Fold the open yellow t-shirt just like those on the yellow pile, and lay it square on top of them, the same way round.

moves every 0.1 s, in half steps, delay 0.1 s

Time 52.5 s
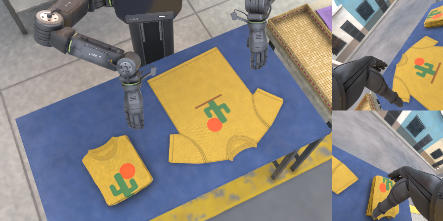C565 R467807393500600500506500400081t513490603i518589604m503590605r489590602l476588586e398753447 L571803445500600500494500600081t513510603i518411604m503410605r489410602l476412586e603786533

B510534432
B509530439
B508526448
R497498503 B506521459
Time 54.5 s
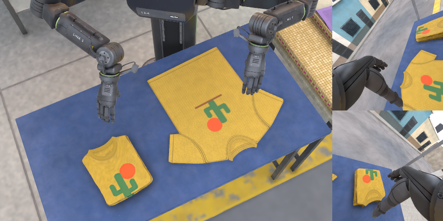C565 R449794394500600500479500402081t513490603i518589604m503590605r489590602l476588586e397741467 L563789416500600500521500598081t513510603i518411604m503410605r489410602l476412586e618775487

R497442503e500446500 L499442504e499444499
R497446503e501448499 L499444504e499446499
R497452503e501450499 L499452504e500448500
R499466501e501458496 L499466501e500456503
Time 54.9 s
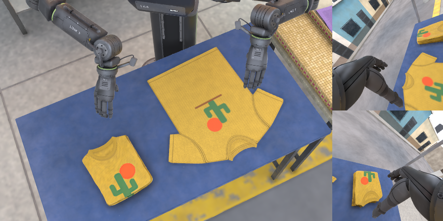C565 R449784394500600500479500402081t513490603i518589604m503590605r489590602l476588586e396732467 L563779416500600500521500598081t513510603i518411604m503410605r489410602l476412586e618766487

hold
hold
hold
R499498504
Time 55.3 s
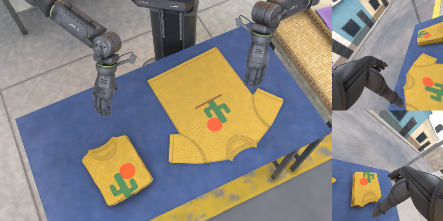C565 R449781394500600500479500402081t513490603i518589604m503590605r489590602l476588586e397727467 L563777416500600500521500598081t513510603i518411604m503410605r489410602l476412586e618760488

hold
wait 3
L499500501
L500504500501502501500
L504510499503504503500
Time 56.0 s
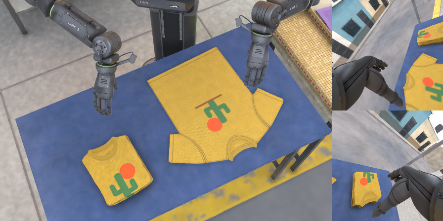C565 R449781394500600500479500402081t513490603i518589604m503590605r489590602l476588586e396727467 L563777416500600500521500598081t513510603i518411604m503410605r489410602l476412586e618760488

L507516496506504506500e499510501
L509520492506506509500e499516501
L510526487506506509500e497520500
L511530486506508511500e497524500
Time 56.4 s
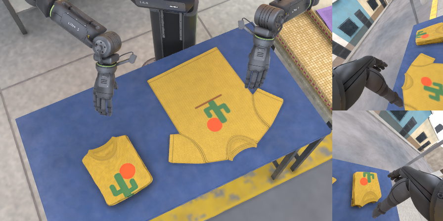C565 R449781394500600500479500402081t513490603i518589604m503590605r489590602l476588586e397727467 L564779415497600503523498597081t513510603i518411604m503410605r489410602l476412586e618762488

L510538485506510511500e497528500
L507544482506512514500e496532496
L504552479506514517500e496532496
L500558477504514518500e493540493
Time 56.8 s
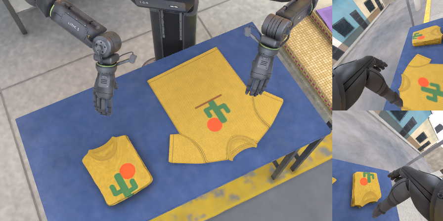C565 R449781394500600500479500402081t513490603i518589604m503590605r489590602l476588586e396727467 L565785412490599507529496596081t513510603i518411604m503410605r489410602l476412586e618766489

L495564475504516518500e492542489
L487568473503518520500e489544483
L480574472503520520500e486544474
L472578469501520518500e485544470
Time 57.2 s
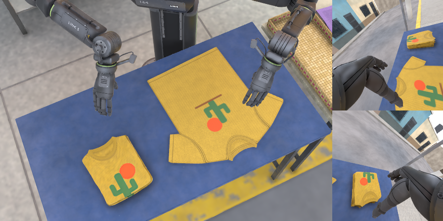C565 R449781394500600500479500402081t513490603i518589604m503590605r489590602l476588586e396726467 L565796407480597512538497592081t513510603i518411604m503410605r489410602l476412586e616773487

L462582467500522517500e482544465
L454582467497524517500e479540459
L445584467494524514500e475538455
L441582468494526511500e473534450
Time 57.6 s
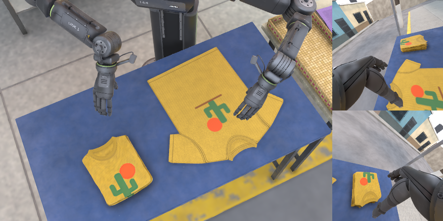C565 R449781394500600500479500402081t513490603i518589604m503590605r489590602l476588586e396727467 L559810401471595516550501587081t513510603i518411604m503410605r489410602l476412586e614780482

L437580470493526507500e471528445
L437576470491526503500e471520442
L438572471489526500500e469512440
L444568471487526496500e468506439
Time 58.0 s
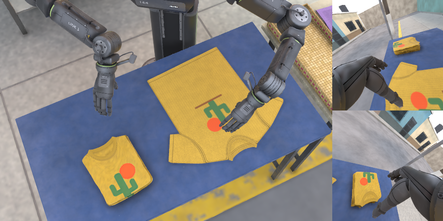C565 R449781394500600500479500402081t513490603i518589604m503590605r489590602l476588586e396727467 L549824396469593517563506578081t513510603i518411604m503410605r489410602l476412586e609785473

L449564471487524493500e469498440
L459560473486524489500e469492440
L469554474486522486500e472486446
L479546476486522483500e473482450
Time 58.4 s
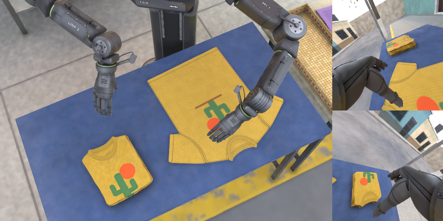C565 R449781394500600500479500402081t513490603i518589604m503590605r489590602l476588586e396726467 L540835390475596515574509567081t513510603i518411604m503410605r489410602l476412586e604786463

L489540474485520482500e475478452
L497534475485518482500e478476457
L506526475486514480500e480476463
L510520476487512482500e482476467
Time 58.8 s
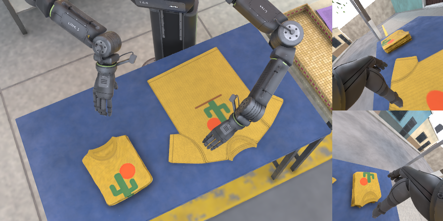C565 R449781394500600500479500402081t513490603i518589604m503590605r489590602l476588586e396726467 L538843385486599509582507556081t513510603i518411604m503410605r489410602l476412586e599782455

L511514480489510483500e485480473
L513510482489508486500e487482479
L511508486492506489500e490486484
L510504490494506491500e490488484
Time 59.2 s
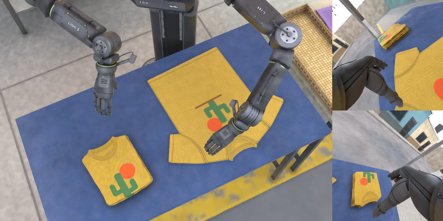C565 R449781394500600500479500402081t513490603i518589604m503590605r489590602l476588586e396726467 L540847381496600503586502551081t513510603i518411604m503410605r489410602l476412586e597778450

hold
L501498499497502497500
hold
hold
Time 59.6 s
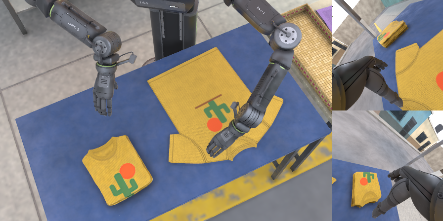C565 R449781394500600500479500402081t513490603i518589604m503590605r489590602l476588586e396726467 L542847379500600501588500548081t513510603i518411604m503410605r489410602l476412586e596776449

hold
hold
hold
L499496504
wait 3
R501500507500496500500t500504501i500496501m500496500r500496500l500497502 L497500503t500497501i500504501m500504500r500504500l500503502
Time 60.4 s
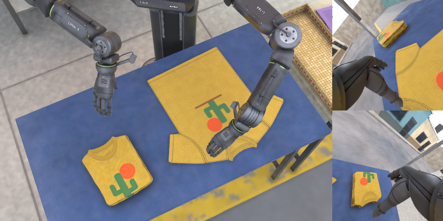C565 R449781394500600500479500402081t513490603i518589604m503590605r489590602l476588586e396726467 L542847379500600500588500548081t513510603i518411604m503410605r489410602l476412586e597776449

R506504514500490500500t500509501i500491501m500491500r500491500l500493504 Lt500491501i500509501m500509500r500510500l500507504
R510508524500484500500t500511501i500487501m500488500r500488500l500491504 L497504503t500488501i500513501m500512500r500512500l500509504
R514512531500478500500t500506500i500495500m500490500r500490500l501492504 L499504504t500492500i500505500m500510500r500510500l501508504
R518516541500470500500t500504500i500496500m500495500r500495500l500497501 L499508504t500496500i500504500m500505500r500505500l500503501
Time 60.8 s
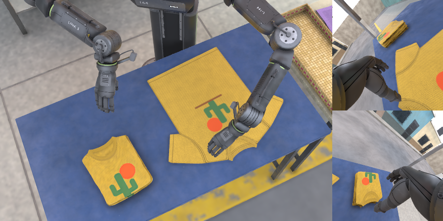C565 R450782396500600500486500401067t513499605i518578606m503580605r490580602l476580590e395727467 L542848379500600500588500548067t513500605i518422606m503421605r490421602l476420590e596776449

R521520547500464500500t500504500m500499500r500498500l500498501 L500508503t500497500m500501500l500502501
R525526551500460500500t500517500i500491500m500497500r500499500 L499510501t500485500i500509500m500504500r500501500
R526530553501460499500t500503500i500500499m500499500 L499510501t500498500i500500499m500501500
R526532553501460499500t500512500i500494500m500495500e479516510 L497510503t500489500i500505500m500504500
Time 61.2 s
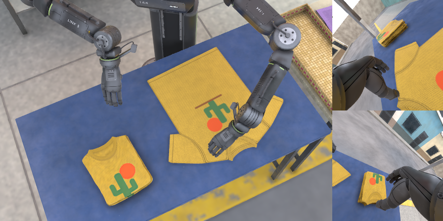C565 R454786403499600500506500400053t513509605i518572606m503575605r490576602l476577591e392729470 L542849379500600500588500548053t513492605i518427606m503425605r490424602l476423591e596777449

R526534553501460499500t500493500i500503500m500501500e480516508 L499510501t500506500i500497500m500499500
R525536554500460500500m500501500e482518507 L500510503
R525540554500460500500e483522506 L500512503
R525542554500460500500e484524504 L499512504
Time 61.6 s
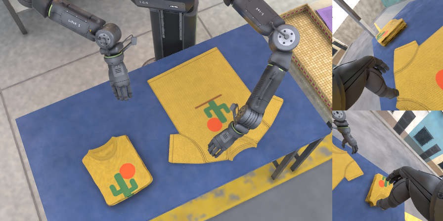C565 R459792412499600500529500404057t513505605i518574605m503575605r490576602l477577591e388732471 L542852379500600500588500548057t513495605i518426605m503425605r490424602l477423591e595778449

R526544553501460499500e489526500 L497510503
R526546553501460499500e487528498 L499510501
R526546553501458499500e493526496 L499510501
R525548554501458499500 L499510501
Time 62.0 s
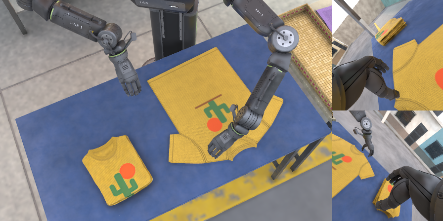C565 R464800420499600500551500414059t513504605i518575605m503575605r490576602l477577591e386736472 L542854379500600500588500548059t513496605i518425605m503425605r490424602l477423591e595779448

R525550554500460497500 L499510501
R525552554499460499500 L500510503
R526554553500460500500 L500512503
R526556553500460500500 L500512503
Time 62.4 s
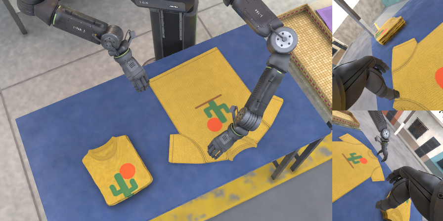C565 R468808429500600500570500429059t513504605i518575605m503575605r490576602l477577591e385741471 L542856379500600500588500548059t513496605i518425605m503425605r490424602l477423591e594780448

R526558553501460499500 L499510501
R525558554501460499500e513526482 L499510501
R525560554500460500500e516524479 L497510503
R525560554500460500500 L499510504
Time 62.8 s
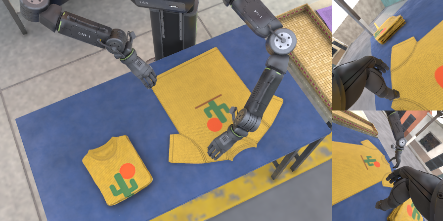C565 R473818438500600500585500448059t513504605i518575605m503575605r490576602l477577591e386746468 L542858379500600500588500548059t513496605i518425605m503425605r490424602l477423591e593782448

R525562554500460500500 L499510504
R526562555501460499500 L500512503
R525564554500460500500 L499512501
R525564554500460500500 L499512501
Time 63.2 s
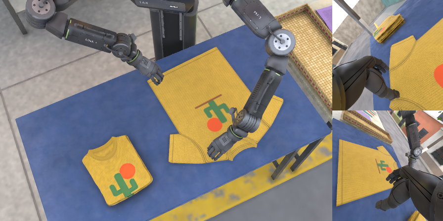C565 R478829446500600500595500469059t513504605i518575605m503575605r490576602l477577591e389751464 L542860379500600500588500548059t513496605i518425605m503425605r490424602l477423591e593783448

R525566554500460500500 L499510501
R525566554500460500500 L500510503
R526566555500460500500 L500510503
R526568555501460499500 L500510503
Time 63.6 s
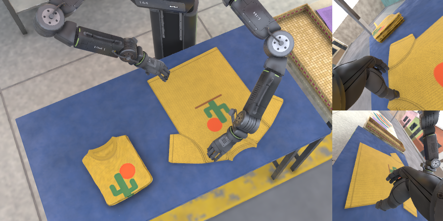C565 R482841455499600500600501493059t513504605i518575605m503575605r490576602l477577591e395757459 L542862379500600500588500548059t513496605i518425605m503425605r490424602l477423591e592784448

R525568554501460499500 L499510501
R525574554499460499500 L497510503
R524578552499460499500 L497510503
R521576550500466500500e562546478 L497508503
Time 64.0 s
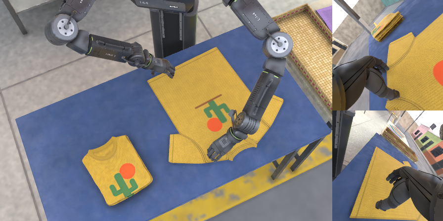C565 R487853464500600500599500516059t513504605i518575605m503575605r490576602l477577591e405762453 L542865379500600500588500548059t513496605i518425605m503425605r490424602l477423591e591785448

R518568544500470500500e550552488 L499506501
R514552534500478500500e530548496 L499506501
R510538527500482500500e521538499
R504522516e511522500
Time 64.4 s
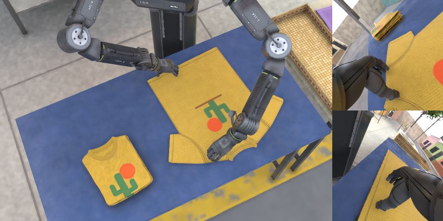C565 R490864470500600501594500533059t513504605i518575605m503575605r490576602l477577591e414771450 L542866379500600500588500548059t513496605i518425605m503425605r490424602l477423591e590786447

Re506510500
hold
R500500503
hold
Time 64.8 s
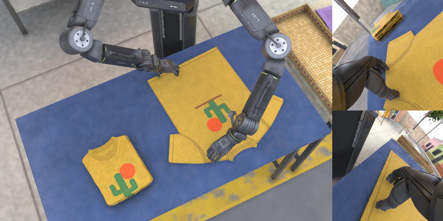C565 R491866471500600501593500536059t513504605i518575605m503575605r490576602l477577591e415774451 L542866379500600500588500548059t513496605i518425605m503425605r490424602l477423591e590787447

hold
hold
hold
R497498506
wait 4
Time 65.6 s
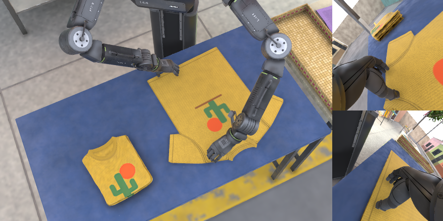C565 R491866472500600501593500536059t513504605i518575605m503575605r490576602l477577591e414774451 L542866379500600500588500548059t513496605i518425605m503425605r490424602l477423591e590787447

R499502504 L500502503
R500506503 L500504503
R500510503e494516506 L499508504
R500512503e493520507 L497510503
R500514503e494524508 L497512503
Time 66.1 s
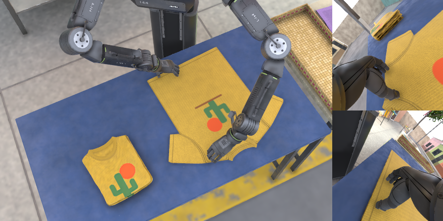C565 R491867472500600501593500536059t513504605i518575605m503575605r490576602l477577591e414775451 L542868379500600500587500548059t513496605i518425605m503425605r490424602l477423591e590787447

R499514504e494522508 L499512501
R500512503e491520508 L499512501
R500510503e491518508 L500508503
hold
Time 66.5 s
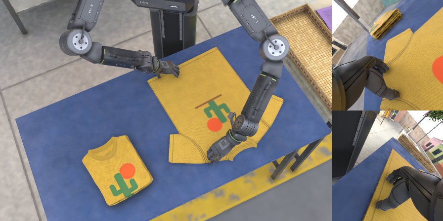C565 R491870472500600501593500536059t513504605i518575605m503575605r490576602l477577591e413780453 L542870379500600500588500548059t513496605i518425605m503425605r490424602l477423591e589789447

L499500501
hold
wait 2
R499502501 L499502501
R499506501e494512506 L500504503
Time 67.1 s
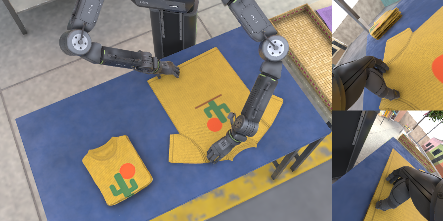C565 R491870472500600501593500536059t513504605i518575605m503575605r490576602l477577591e412781454 L542870379500600500588500548059t513496605i518425605m504425605r490424602l477423591e588789447

Re494512506
Lt499500499
hold
hold
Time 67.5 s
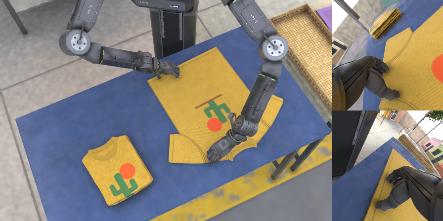C565 R491871472500600501593500536059t513503605i518575605m503575605r490576602l477577591e411783454 L542871379500600500588500548059t513496604i518425605m504425605r490424602l477423591e588789447

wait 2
Rt500504500i500496500m500495501r500495500l500495501 L499502501t500493500i500505500m500505500r500505500l500505501
Rt500510500m500495500r500490500 Li500510500
Ri500495500r500495500l500495500 Lt500493501i500505500r500505500l500505500
R497504503t500504500i500495500m500495500r500495500l500496500 Lt500494501i500505500m500505501r500505500l500504500
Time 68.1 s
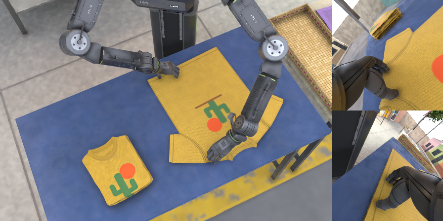C565 R491871472500600501593500536054t513507605i518572605m503574605r490569602l477572592e411783454 L542871379499600500587501548052t513493604i518429605m504427605r490429602l477428592e588790447

Rt500503500m500495500l500496500 Li500505500m500505500r500505500l500504500
Rt500503500i500495500m500495500 Lm500505500
Ri500495500m500495500 Lm500505500
Rm500495500 Lm500505500
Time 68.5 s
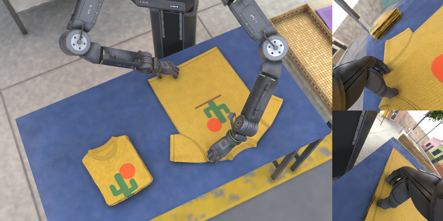C565 R491871472500600500593500536050t512508605i518569605m503570605r490566602l477568592e411783454 L542871379500600500587500548048t513491605i518432605m504430605r490434602l477432592e588789447

Rt500504500
hold
Lt500491499i500505499r500504500l500504500
Rt501504500 Lt502474495i500514498m500507499
Lt504459486i499522495m500512497r500504500l500504500
Rt501501500i500499500m500499500r500498500l500498500 Li499520495m500514497r500506500l500505500
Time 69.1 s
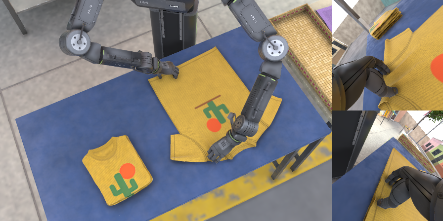C565 R491871472500600501593500536047t512509605i518567605m503568605r490566602l477568592e411783454 L542871379500600500588500548037t513484604i518437605m504433605r490437602l477435592e588789447

Rt501517498i500490499m500495500r500496500l500496500 Lt501486495i500511498m500512498r500508500l500508500
Rt503533491i500482496m500491498r500496500 Lt499503503i500504500m500506500r500509500l500509500
Rt504541485i499477494m500487497r500496500l500496500 Lt499507504i500503500m500502501r500508500l501508500
Rt503525491i499484496m500488498r500492500l500493500 Lt498509504i500502500m500501501r500506500l501506500
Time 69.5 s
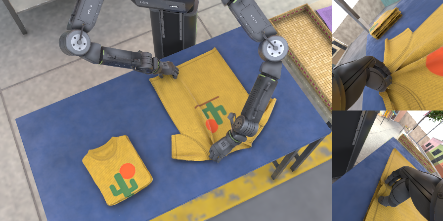C565 R491871472500600501593500536027t513522603i518560605m503564605r490563602l477564592e411783454 L542871379500600500588500548000t515460598i517449604m504447603r490445602l476443592e588790447

Rt500503501i500494500r500491500l500491500 Lt499508503m500501501r500505500l500504500
Rt499494504i500497500m500496501r500491500l500492500 L499500504t499507503i500500501
Rt499492504i500497500r500493500l501493500 Lt499506502i500499501
Rt499492503i500498500m500498501r500494500l501494500 Lm500500501l500501500
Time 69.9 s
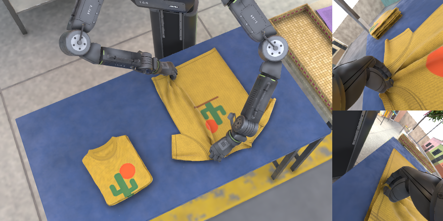C565 R491871472500600501593500536000t514539599i517551604m503553603r490554602l476555592e411783454 L542871379500600500588500548008t513469602i517451604m504448604r490451603l477449592e588790447

Rt499493503i500499501m500499501 Lr500502500l500502500
Rt500494502i500501501 Lt500503501
Rt500495502r500498499
Lt500503501i501498501r500500499
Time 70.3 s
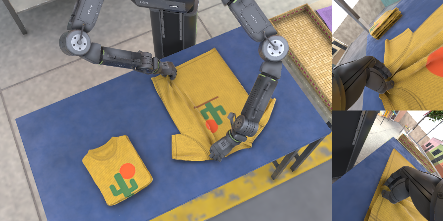C565 R491871472500600501593500536009t513530603i517549604m503552604r490549603l477550592e411783454 L542871379500600500588500548011t513472603i517450604m504448605r490453603l476451592e588789447

Rt500496501i501503501m500501501r500502500l499503500 Lt500504501i501497501m500499501r500496500l500496500
Rt500494501i501506501m500503501r500507500l500506500 Lt500505501i500494501m500497501r500492500l500492500
Rt500493501i500507501m500504501r500509500l500508500 Li500494501m500496501r500491500
Rt499493501i500507501m500505501l500507500 Lt500505501i500494501l501493500
Rt499494501i500507501 Lt500505501i500494501m500495501
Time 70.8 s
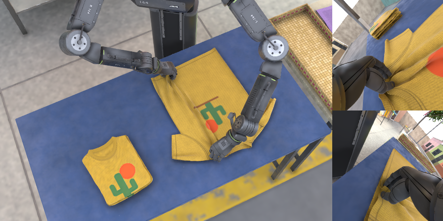C565 R491871472500600501593500536014t513526604i518552604m503553605r490554602l477555592e411783454 L542871379500600500588500548015t513475604i517448605m504447605r490446602l476445592e588789447

Rt499494501m500505501 Lt500505501i500494501
Ri500506501 Lt500505501i500494501
Rt500495501 Lm499496500
Rt500495501m500503501 Lt500505500i500495500
